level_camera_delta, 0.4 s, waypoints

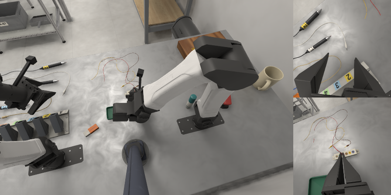R -53 570 355, -17 69 71, 98 7 17, 4. L -421 541 341, 12 91 39, 83 12 -54, 75. Camera 627, 0 88 48, 100 0 0

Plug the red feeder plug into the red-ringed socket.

R500502500501498498497
